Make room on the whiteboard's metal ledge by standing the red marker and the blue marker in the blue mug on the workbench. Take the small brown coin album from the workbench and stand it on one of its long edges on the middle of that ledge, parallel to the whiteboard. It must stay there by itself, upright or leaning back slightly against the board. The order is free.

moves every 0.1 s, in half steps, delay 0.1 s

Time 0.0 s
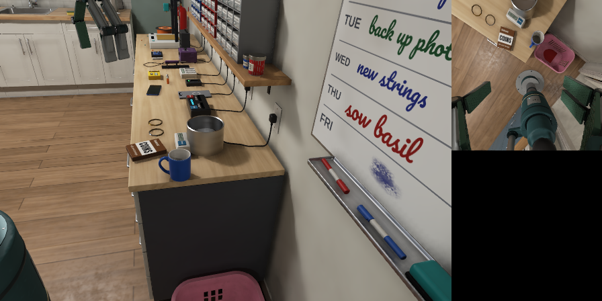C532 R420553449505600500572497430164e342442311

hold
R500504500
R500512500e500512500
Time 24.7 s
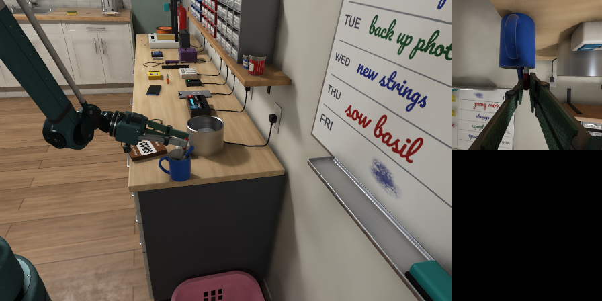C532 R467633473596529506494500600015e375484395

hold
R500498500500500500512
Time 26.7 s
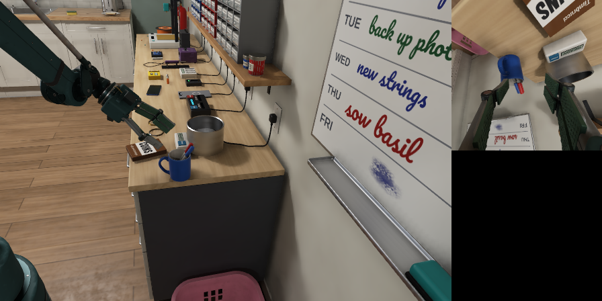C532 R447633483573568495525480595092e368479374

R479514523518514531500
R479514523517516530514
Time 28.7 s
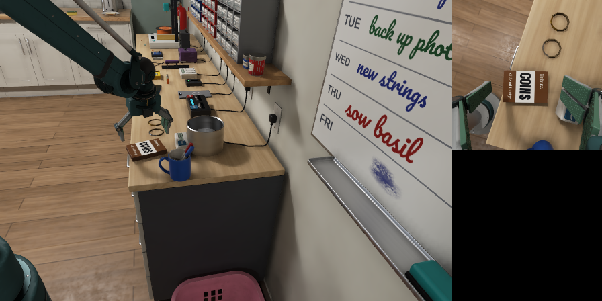C532 R426647508485594531587497550161e378480377

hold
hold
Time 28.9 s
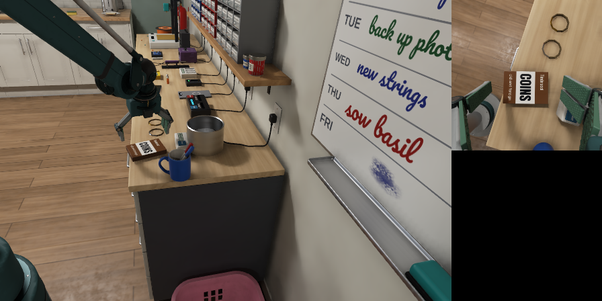C532 R426647508485594531587498550161e378480377

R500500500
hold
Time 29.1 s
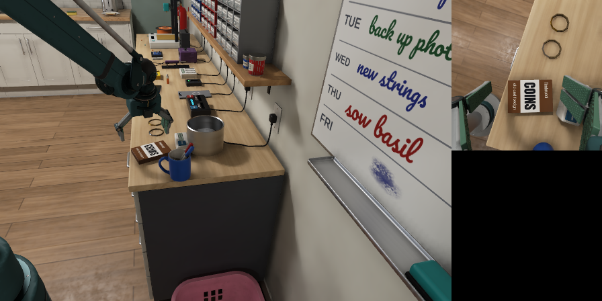C532 R426647508485594531587498550161e378480377

R506506498497500499490
R517518494494498499500
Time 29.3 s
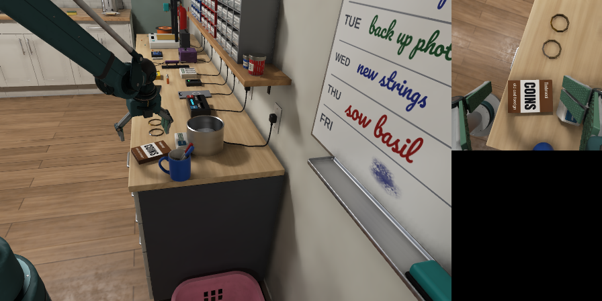C532 R426647508485594530587498550161e378480378

R525530491493496497500
R522540490495494496500
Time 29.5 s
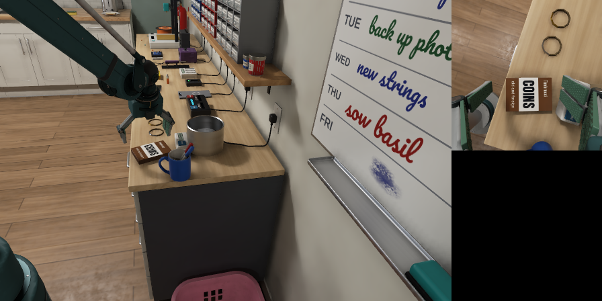C532 R429651507485595528586498551151e380481381

R513544494496496498500
R504544500
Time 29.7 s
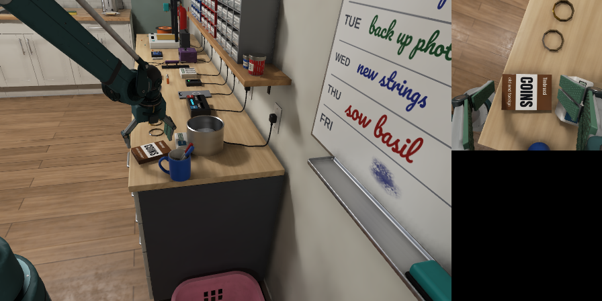C532 R431656506485595527585498553151e383482385

R501540502
R498532501
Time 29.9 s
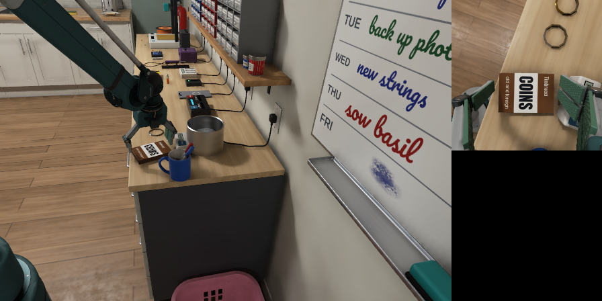C532 R431660506485595527585498553151e385483388

R500518500
R500506500
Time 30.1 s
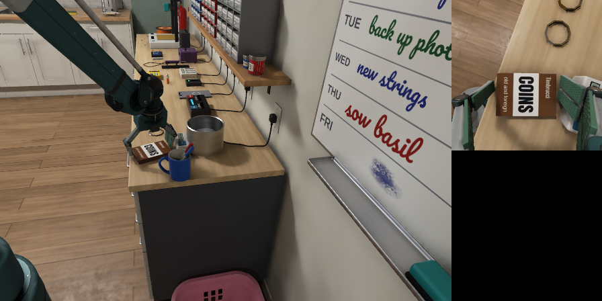C532 R431663506486595526585498553151e386484390

hold
R500500500499500498460
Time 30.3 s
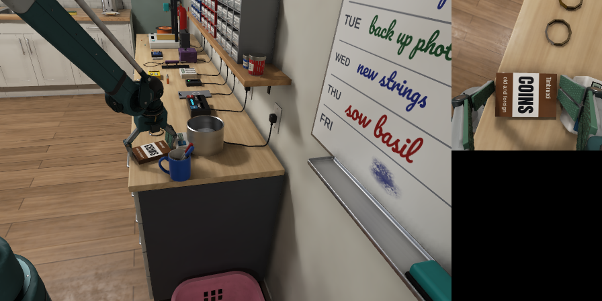C532 R431663506486595526585498553151e386484390

R500500500499500498460
R498500501500500500460
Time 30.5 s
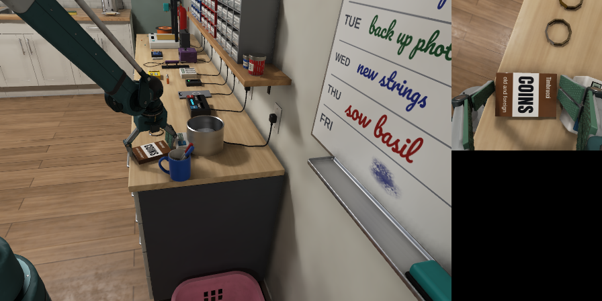C532 R431663506486596526585498553147e386484390

R500500500500500500460
R500500500500500500490
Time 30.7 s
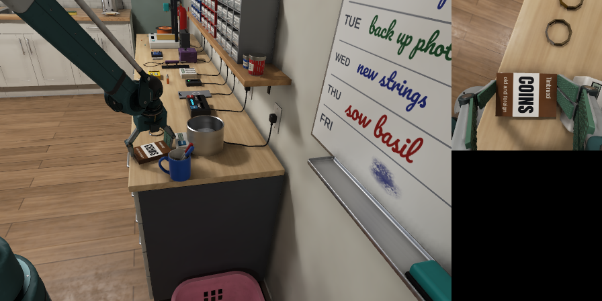C532 R431663506486596526585498553139e386484390

R500500500500500500490
R500500500500500500490
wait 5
R499476498499498498500
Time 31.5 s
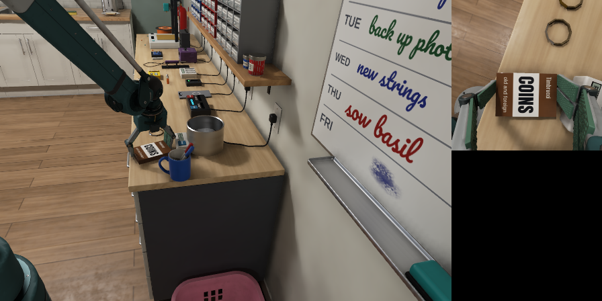C532 R431663506486596526585498553139e386484390

R497448499498496494500
R496422498496494491500
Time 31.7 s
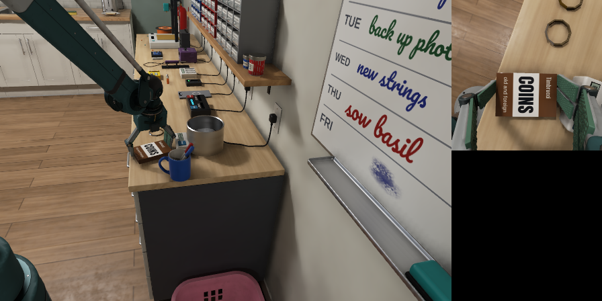C532 R430659506487596525584498554139e383483386

R501406497497494488500
R511400491497492488500
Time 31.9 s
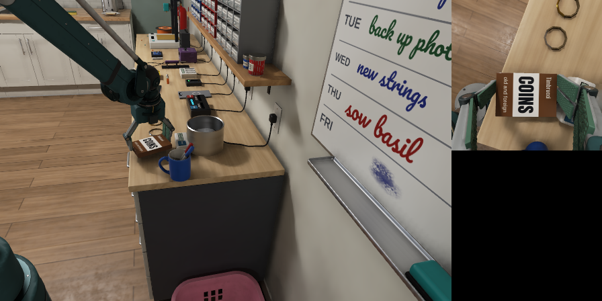C532 R430650506490597522583495556139e378480378

R524404485496492486500
R547416477495490484500
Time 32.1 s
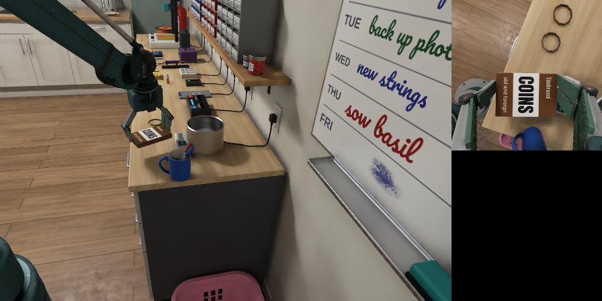C532 R432639505494598520580492559139e374479371

R565430468495490482500
R579446461495490482500
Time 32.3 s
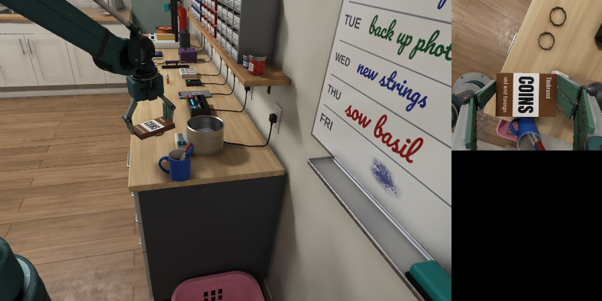C532 R438630502499598518577489562139e372478366

R586456457494490483500
R591464456493490481500
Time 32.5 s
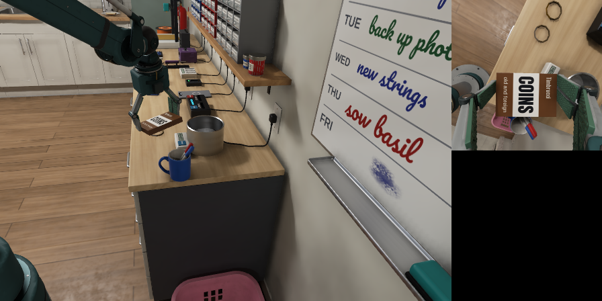C532 R446624497504598517574486566139e371478363

R591464453491492479500
R591464453491492479500
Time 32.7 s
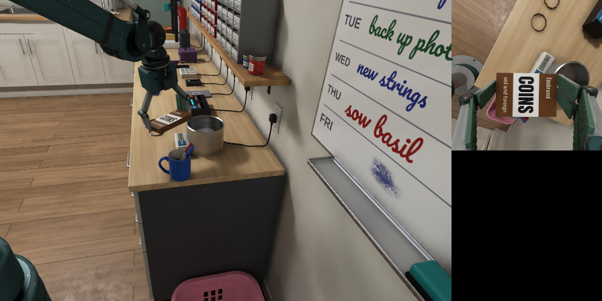C532 R456620492509598515570483569139e370477361

R591466453491490479500
R589466450491490479500
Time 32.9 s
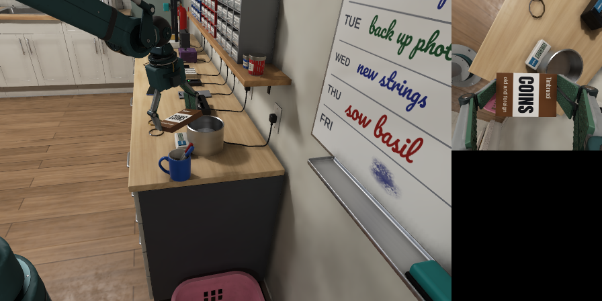C532 R466616487515598513567481572139e370477359

R590466447491492479500
R589466446493492478500
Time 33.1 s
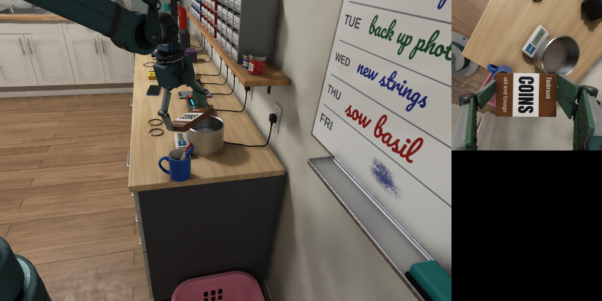C532 R476613481520597511562479575139e369477358

R587468447493490478500
R585468443490490478500
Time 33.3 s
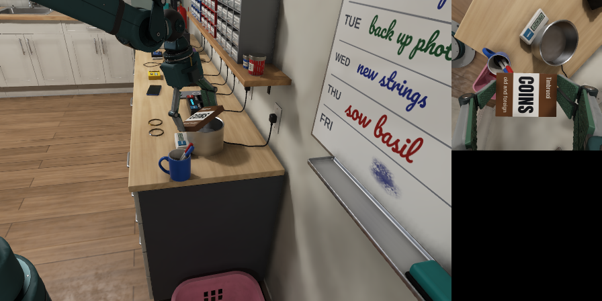C532 R485609475526596510558476578139e368477356

R585470441489490476500
R583472437492490477500
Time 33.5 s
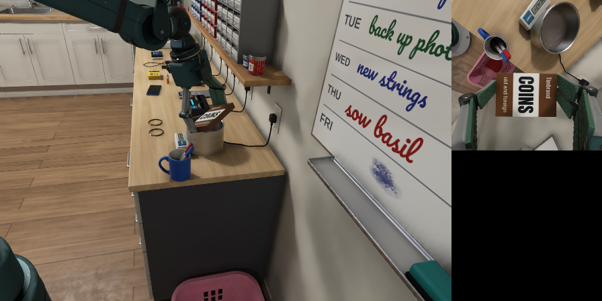C532 R494606469532594508553475581139e367477354

R582474435492490477500
R582474431490490478500
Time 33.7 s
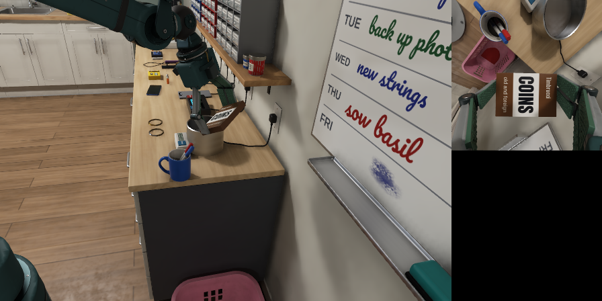C532 R503603462539592508547473584139e365477353

R578474429489490476500
R577476427489490476500
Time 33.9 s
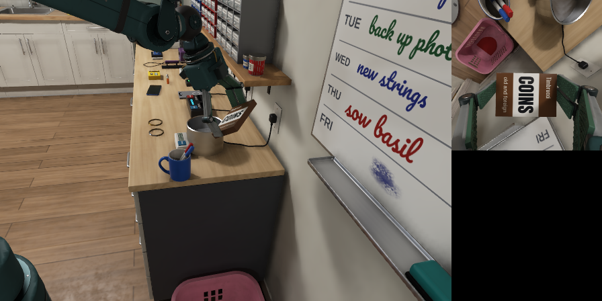C532 R512600455545589507541473587139e364477351

R576478425491490475500
R575482424492490477500
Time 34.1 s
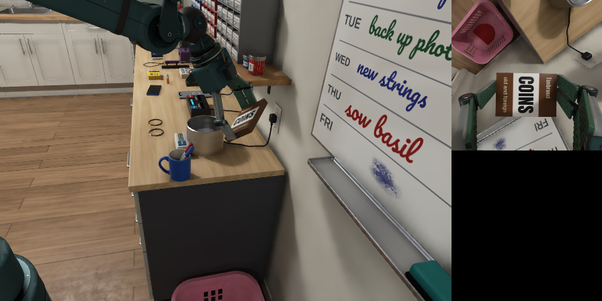C532 R520598447551586506535472590139e362477350

R571482421490490478500
R570482420489488476500
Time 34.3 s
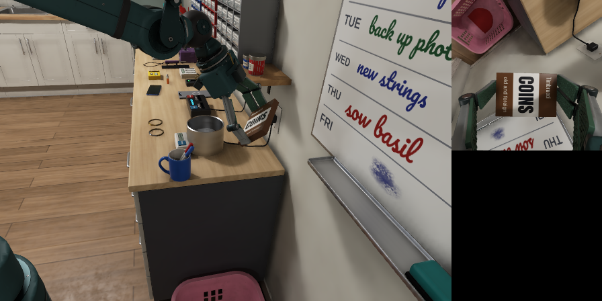C532 R528596438557582507529472592139e361477349

R568482416489488476500
R564486414491490475500
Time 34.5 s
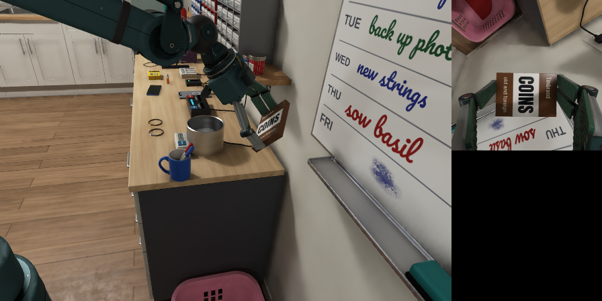C532 R536594430563577508521473594139e359477349

R561490413491490475500
R559492410489490476500
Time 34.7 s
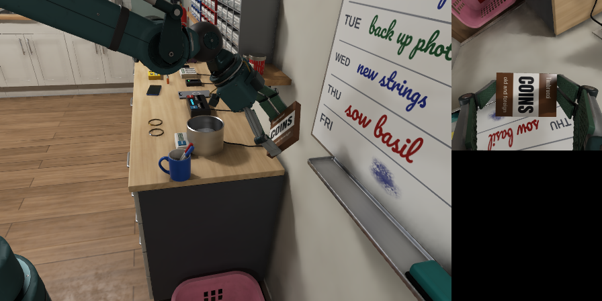C532 R543593421569572509515474596139e358477348

R555494408490490478500
R551496406490490478500
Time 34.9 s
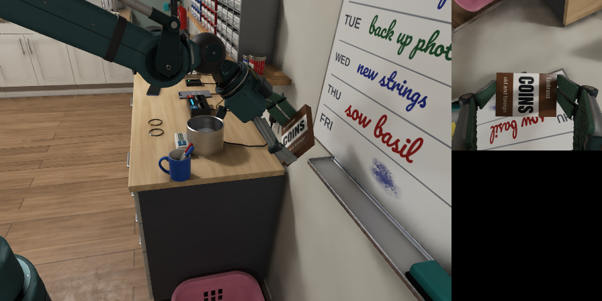C532 R549592411574567510508477597139e358477349

R547496403490492478500
R546498402490492478500
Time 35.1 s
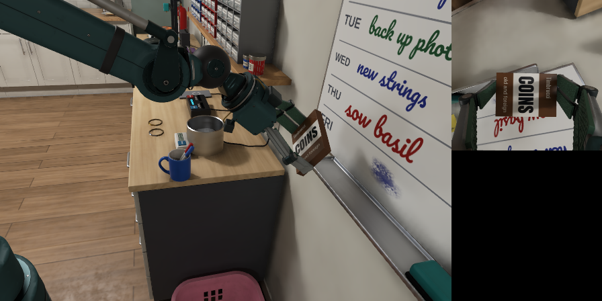C532 R554591401578561512501479598139e358477349

R543500401490490478500
R542504399490490478500
